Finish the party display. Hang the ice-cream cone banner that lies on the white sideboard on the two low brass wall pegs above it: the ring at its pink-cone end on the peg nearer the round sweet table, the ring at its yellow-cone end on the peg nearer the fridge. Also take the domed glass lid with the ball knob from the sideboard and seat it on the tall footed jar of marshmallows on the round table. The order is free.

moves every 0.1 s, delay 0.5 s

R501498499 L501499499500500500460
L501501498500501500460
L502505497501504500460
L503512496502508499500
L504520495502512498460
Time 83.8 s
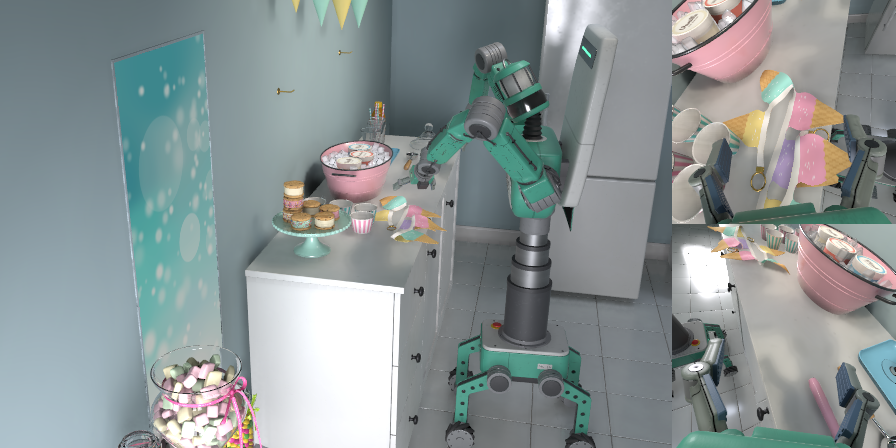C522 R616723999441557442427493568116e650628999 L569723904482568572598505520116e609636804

L505525494502514498460
L506526493502515498462
L505521494502513498500
L504514495502509498500
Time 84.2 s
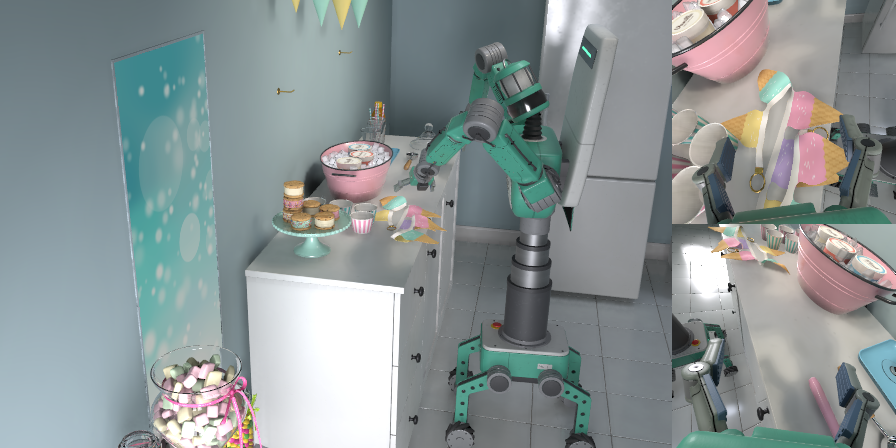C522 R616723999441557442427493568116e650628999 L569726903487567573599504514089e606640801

L503507497501505499500
L502502498
hold
hold
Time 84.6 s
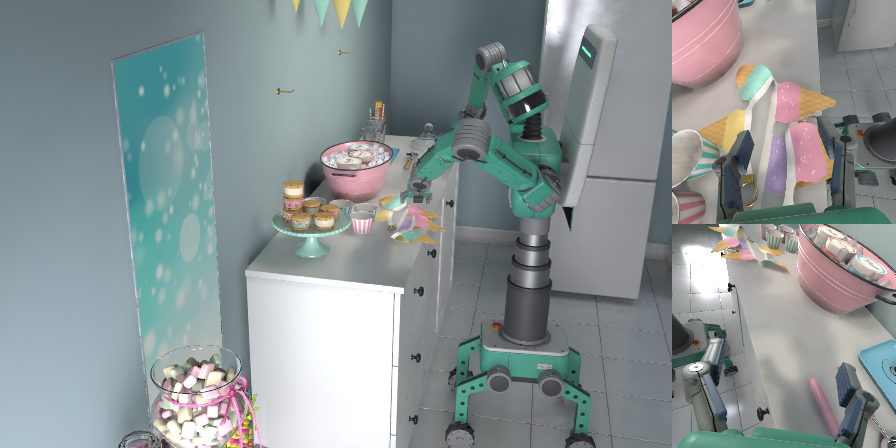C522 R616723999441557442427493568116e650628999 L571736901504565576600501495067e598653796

hold
hold
hold
hold
L501498499
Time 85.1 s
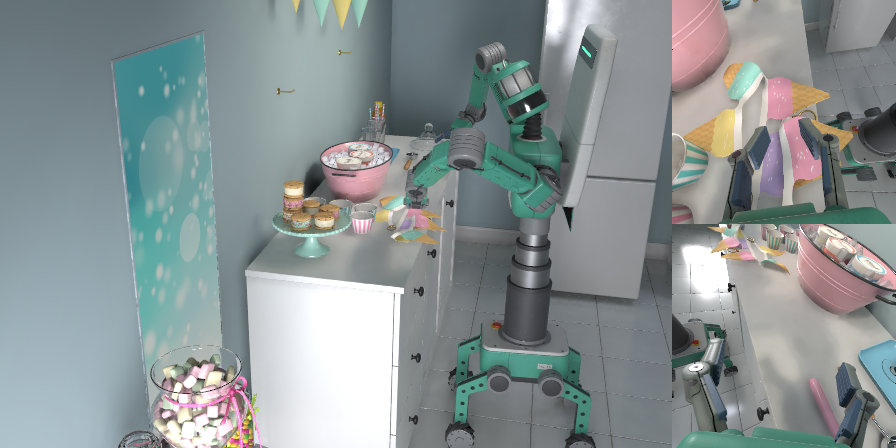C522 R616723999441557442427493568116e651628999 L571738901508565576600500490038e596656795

L502497498
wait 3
L501504501
L501510503501501500500
L501518505
L501523506
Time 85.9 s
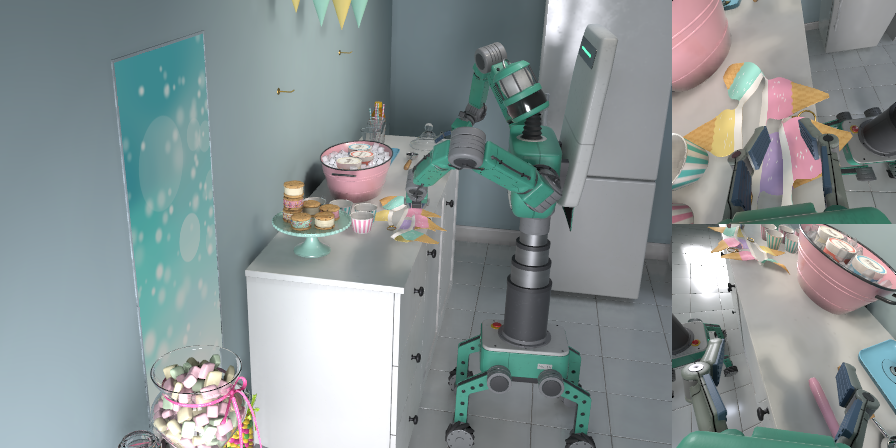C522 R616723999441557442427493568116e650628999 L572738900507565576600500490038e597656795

L501523506
L501519504
L501513501
L501508500
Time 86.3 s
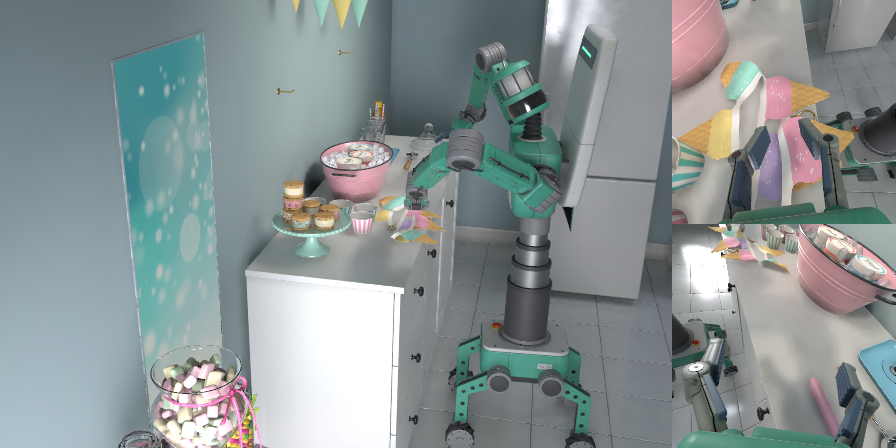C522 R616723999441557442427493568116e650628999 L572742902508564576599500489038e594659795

hold
hold
L501499499
L501499499500500500490
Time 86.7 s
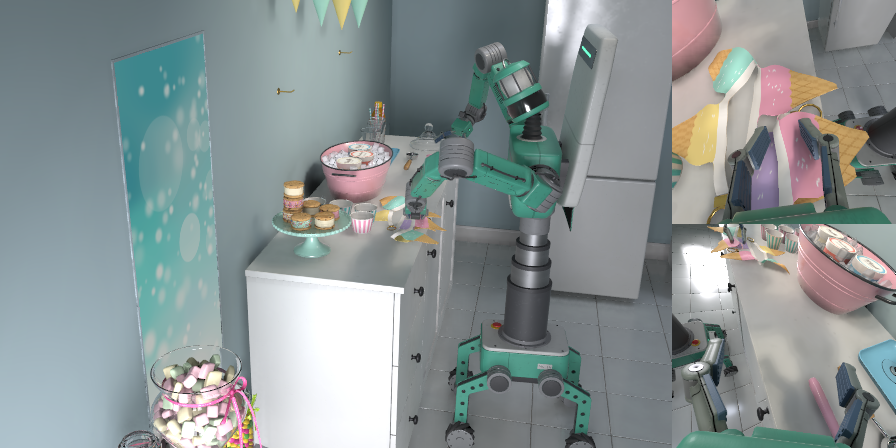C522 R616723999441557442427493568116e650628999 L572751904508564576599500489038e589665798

L501499499500500500490
L501499499500500500490
hold
hold
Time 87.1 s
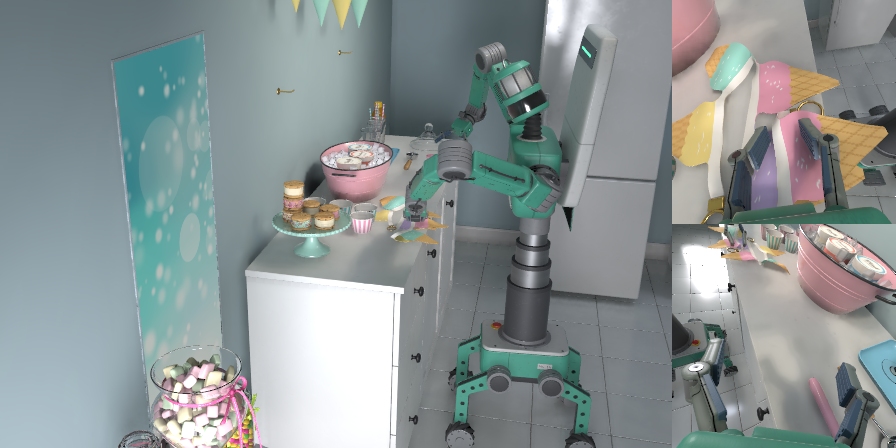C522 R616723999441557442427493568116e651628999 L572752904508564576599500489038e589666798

L501499499500500500490
L501499499500500500490
L501499499500500500491
L501499499500500501491
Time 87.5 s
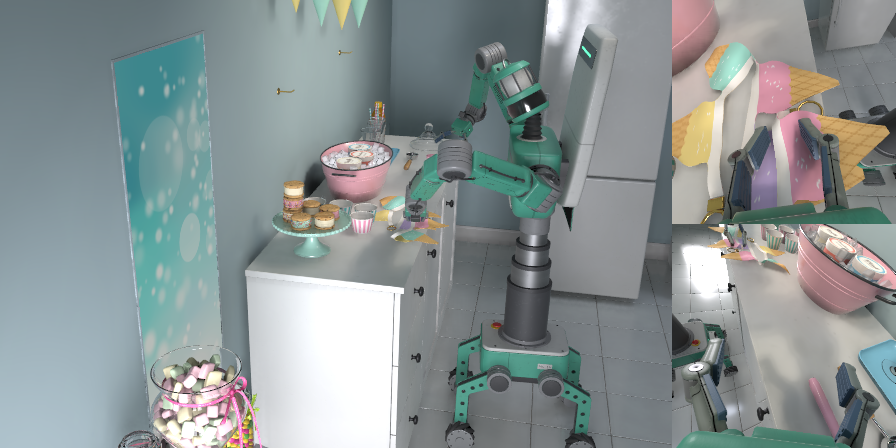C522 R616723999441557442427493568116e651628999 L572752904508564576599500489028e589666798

L501498499500500501495
L501498499500500500500
hold
hold
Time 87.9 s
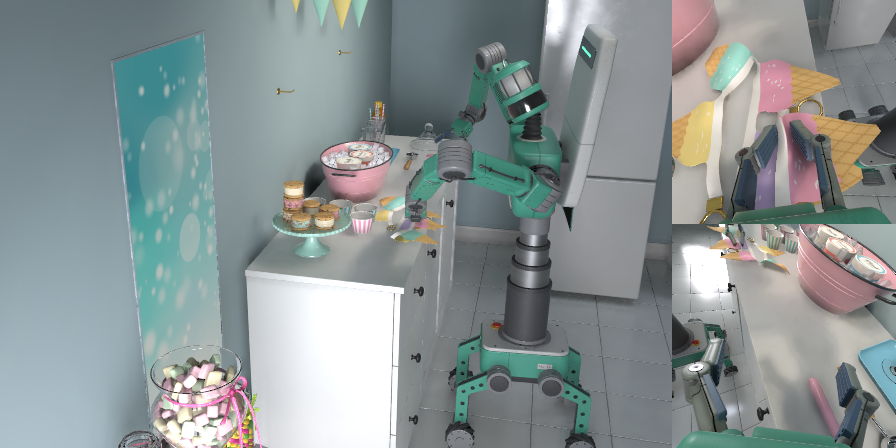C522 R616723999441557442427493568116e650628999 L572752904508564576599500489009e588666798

hold
hold
hold
hold
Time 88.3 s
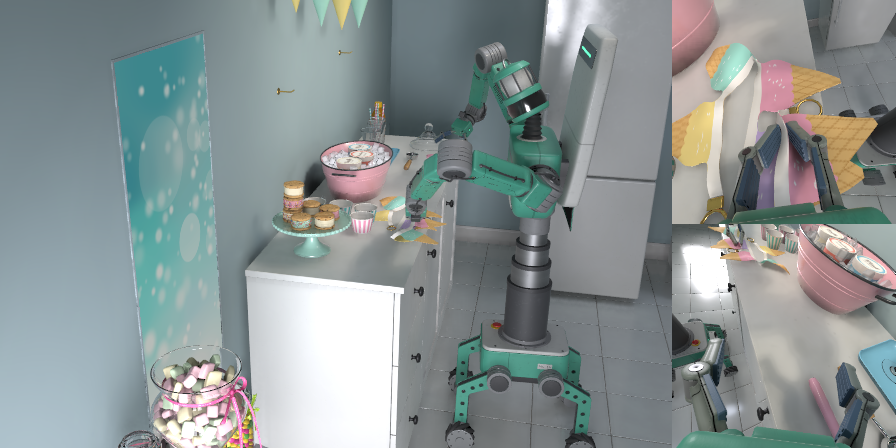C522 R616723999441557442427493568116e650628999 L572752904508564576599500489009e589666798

hold
hold
L500495499
L500490499
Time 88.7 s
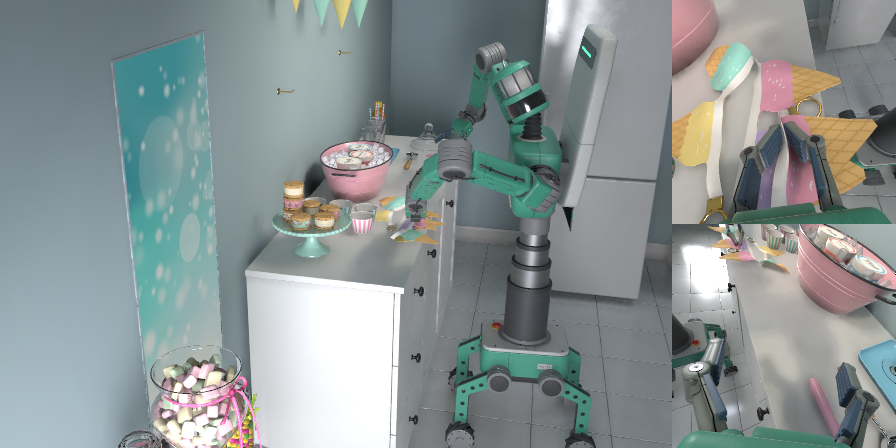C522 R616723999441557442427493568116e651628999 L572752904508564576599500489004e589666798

L501483500
L502477502
L502471507
L502468513
L503471522500498500500
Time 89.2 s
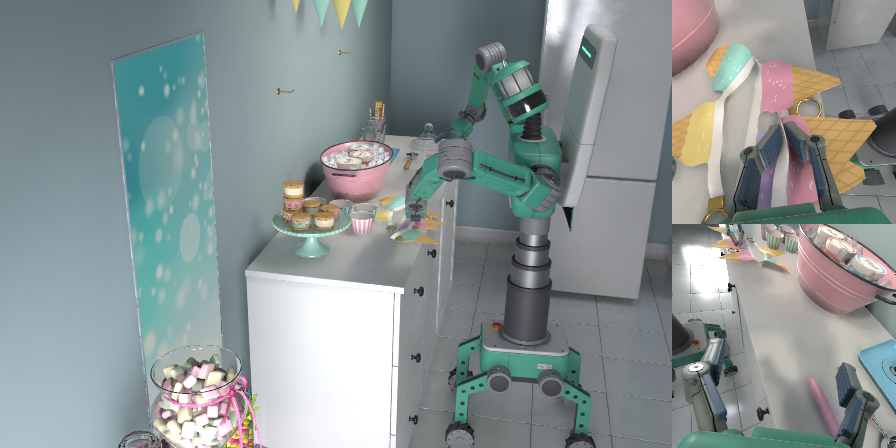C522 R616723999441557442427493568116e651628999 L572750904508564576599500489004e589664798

L504477530500496500500
L505485536501494500500
L506492539501492500500
L507496539501491501500
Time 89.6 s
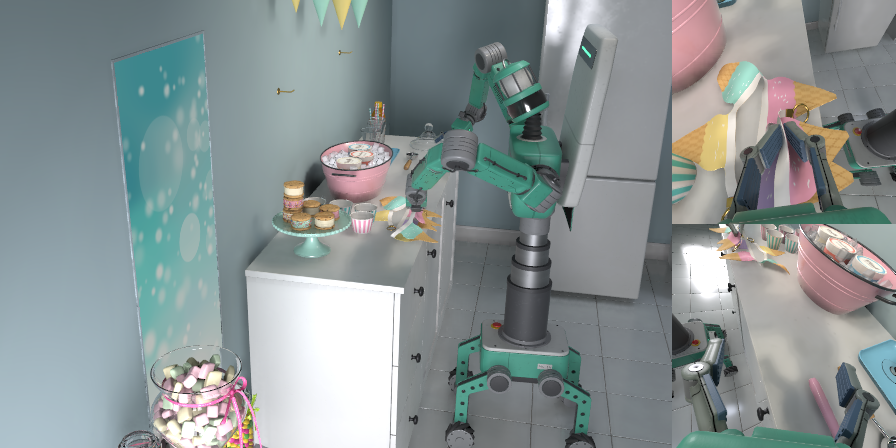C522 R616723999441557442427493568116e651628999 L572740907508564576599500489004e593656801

L507497536501492501500
L505497527501494500500
L504498517500496500500
L502498507
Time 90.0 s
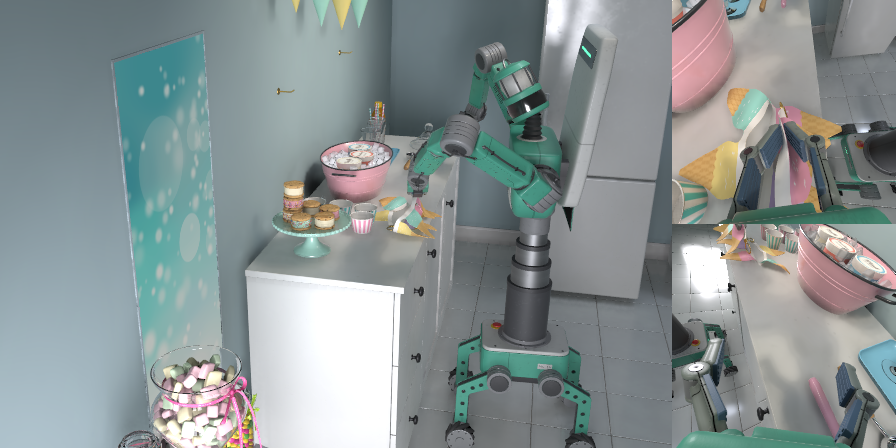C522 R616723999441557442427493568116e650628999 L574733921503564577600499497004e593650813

hold
hold
hold
hold
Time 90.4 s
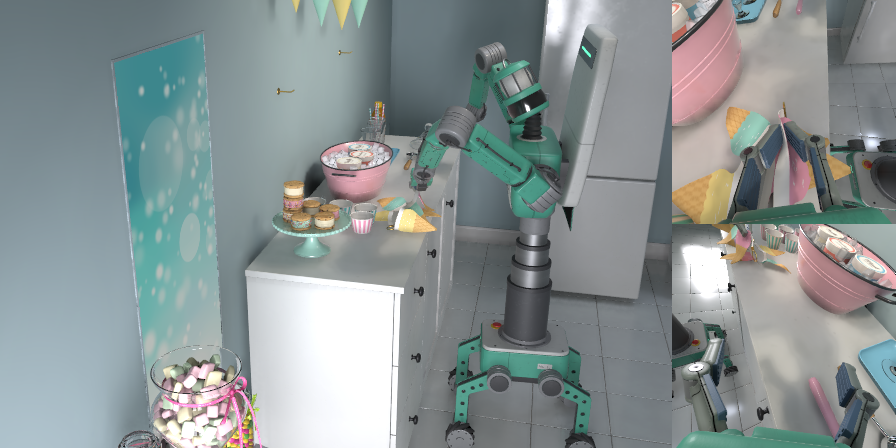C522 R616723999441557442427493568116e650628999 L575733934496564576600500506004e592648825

hold
hold
hold
hold
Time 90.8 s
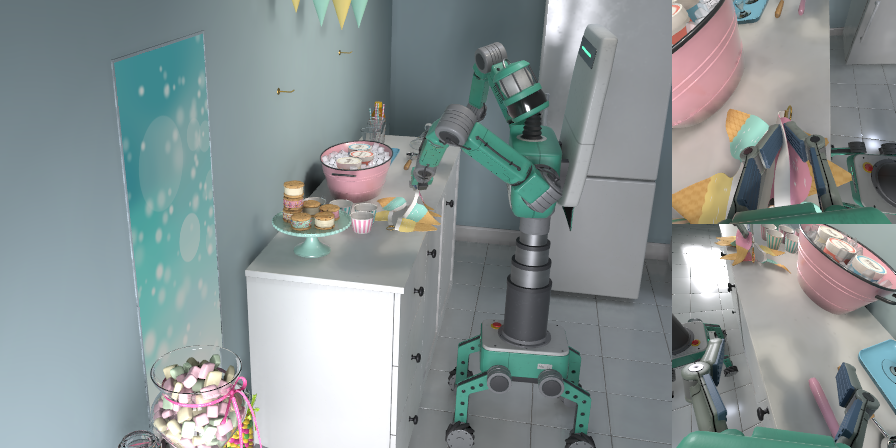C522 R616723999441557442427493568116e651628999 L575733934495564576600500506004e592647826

hold
hold
hold
hold
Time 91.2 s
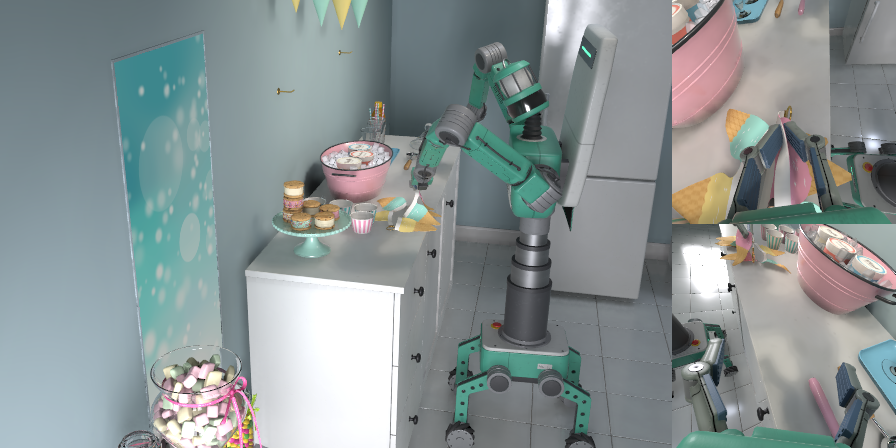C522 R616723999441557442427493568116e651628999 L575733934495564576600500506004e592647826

hold
hold
hold
hold
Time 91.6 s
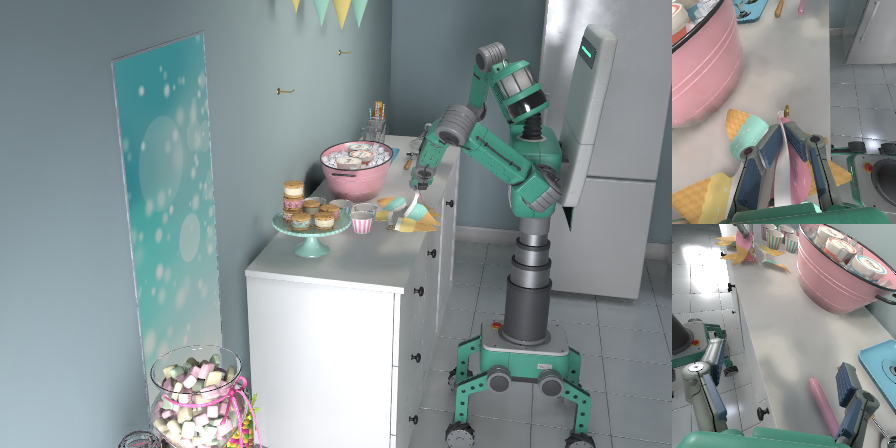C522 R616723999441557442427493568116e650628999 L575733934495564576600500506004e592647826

hold
hold
hold
hold
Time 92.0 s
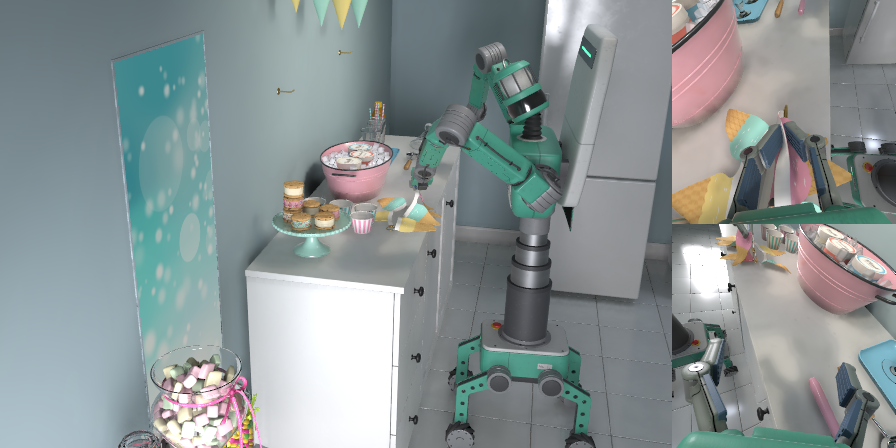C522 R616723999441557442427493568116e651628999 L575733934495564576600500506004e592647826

hold
hold
hold
hold
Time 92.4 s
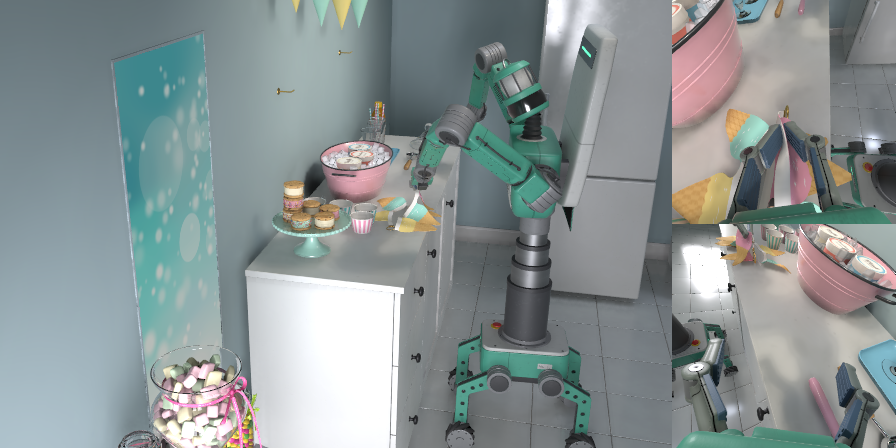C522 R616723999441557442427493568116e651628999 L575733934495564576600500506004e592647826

hold
hold
hold
hold
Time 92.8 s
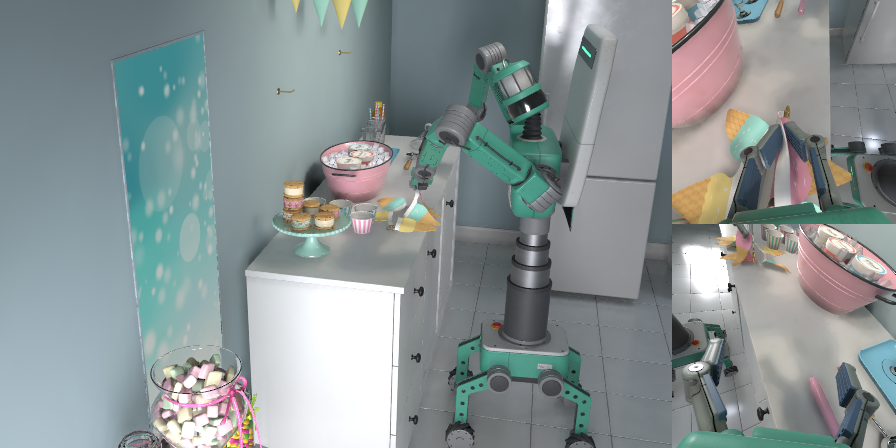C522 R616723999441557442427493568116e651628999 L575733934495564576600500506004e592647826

hold
hold
hold
hold
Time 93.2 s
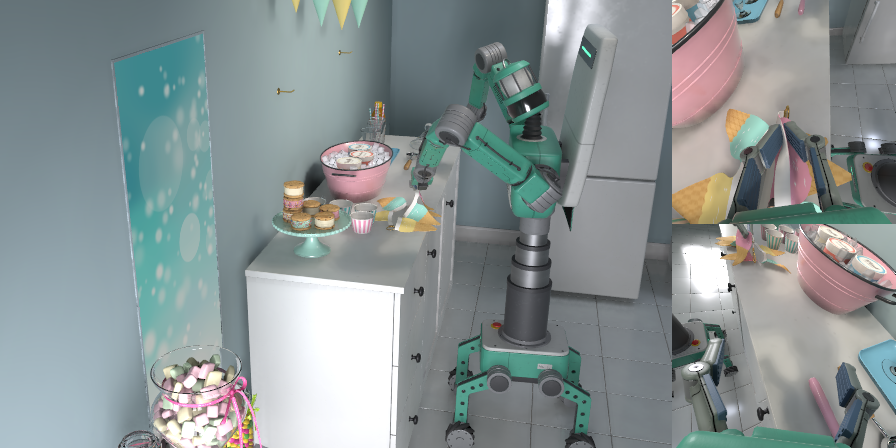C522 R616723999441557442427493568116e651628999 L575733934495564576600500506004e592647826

hold
L499501504
L498505510499501500500
L496509518498503500500
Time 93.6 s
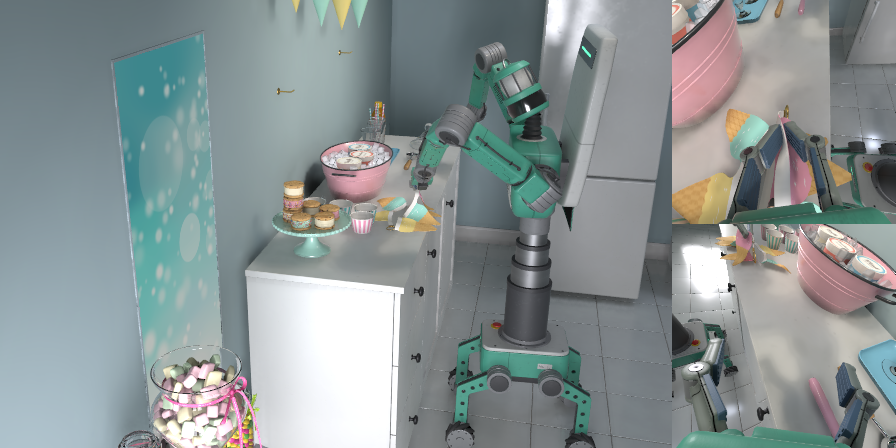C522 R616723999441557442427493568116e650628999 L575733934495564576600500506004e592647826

L495512522498504500500
L498514516499504500500
L503515505
L508514494500501500500
